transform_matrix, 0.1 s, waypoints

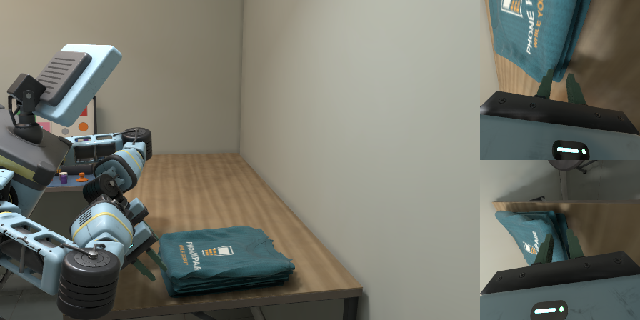R 441 -158 872, 61 7 -79, -79 -8 -61, 27. L 429 32 872, 61 6 -79, -78 -8 -62, 27. Base. Camera 397 -1246 1425, 22 95 -24, 98 -22 3
right matrix: 0.105 -0.787 0.608 0.441 -0.995 -0.080 0.068 -0.158 -0.005 -0.612 -0.791 0.872; gripper: 0.027
left matrix: 0.097 -0.783 0.615 0.429 -0.995 -0.077 0.060 0.032 0.001 -0.618 -0.786 0.872; gripper: 0.027
base: 0.000 0.000 0.000

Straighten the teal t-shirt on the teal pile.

right matrix: 0.104 -0.855 0.508 0.436 -0.995 -0.086 0.060 -0.162 -0.007 -0.512 -0.859 0.894
left matrix: 0.097 -0.851 0.516 0.423 -0.995 -0.083 0.051 0.035 0.000 -0.518 -0.855 0.895
base: 0.001 0.001 0.000
